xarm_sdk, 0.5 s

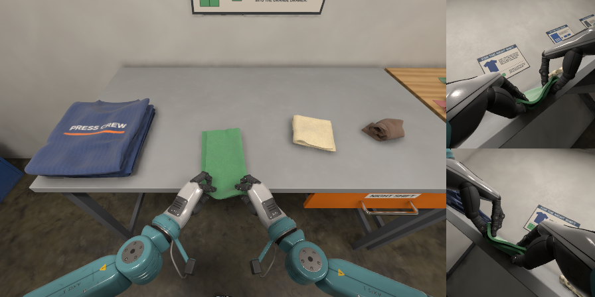R 433 -49 836, 67 40 -62, 60 19 78, 5, tips 16 34 125, 22 53 127, 4 54 127. L 425 36 837, 59 -45 -67, -66 21 -72, 2, tips 11 -42 124, 23 -53 126, 5 -66 123. Base. Head 0 49. Camera 167 0 1307, 66 0 -75, 0 -100 0
right.set_servo_cartesian([433.0, -49.1, 836.0, 128.4, -6.4, 115.9])
right.set_gripper_position(41)
right.move_thumb(15.7, 33.9, 125.4)
right.move_index(21.9, 53.2, 126.5)
right.move_middle(3.6, 53.7, 127.0)
left.set_servo_cartesian([424.9, 36.3, 836.9, -133.1, -10.1, -118.2])
left.set_gripper_position(21)
left.move_thumb(11.3, -42.0, 123.8)
left.move_index(22.5, -52.9, 126.5)
left.move_middle(4.9, -65.8, 123.0)
base.move(0.0, 0.0, 0.0)
head.move(0.1, 48.7)

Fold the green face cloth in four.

right.set_servo_cartesian([431.8, -49.5, 837.5, 131.3, -6.9, 115.6])
right.set_gripper_position(0)
right.move_thumb(20.5, 76.0, 103.1)
right.move_index(17.4, 22.7, 110.1)
right.move_middle(5.2, 36.9, 117.4)
left.set_servo_cartesian([425.0, 36.3, 836.9, -133.1, -10.0, -118.2])
left.set_gripper_position(3)
left.move_thumb(20.2, -80.0, 101.8)
left.move_index(17.1, -21.9, 109.4)
left.move_middle(4.5, -60.8, 121.3)
base.move(0.0, -0.1, 0.0)
